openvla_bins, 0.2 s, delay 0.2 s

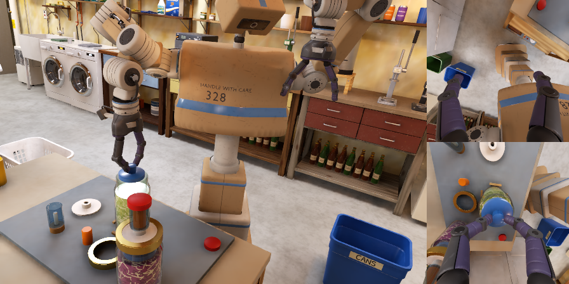R -212 57 785, -5 89 46, 44 -39 81, 18, tips 0 -17 146, 0 18 146. L 277 -139 875, -9 92 39, -100 -9 -2, 126, tips 0 75 146, 0 -74 147. Base. Camera 1429, 9 -92 -39

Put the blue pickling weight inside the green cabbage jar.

127 137 132 128 128 128 7 128 128 128 128 128 128 128 128 128 128 128 128 255 128 128 128 128 128 128 128 128 128
